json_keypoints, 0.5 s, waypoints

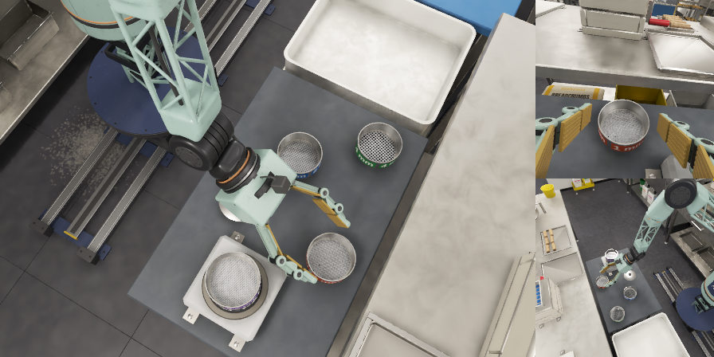R 878 -419 73, 79 -5 -62, -6 -100 0, 120. Camera 868 -639 983, -16 30 -94, 87 49 0
{"arm": {"points": [783.8, -412.8, 147.0, 882.5, -348.8, 73.1, 873.6, -488.8, 73.0]}}

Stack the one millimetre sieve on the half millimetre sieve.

{"arm": {"points": [801.4, -412.9, 118.1, 900.6, -349.3, 44.4, 891.3, -489.3, 44.7]}}
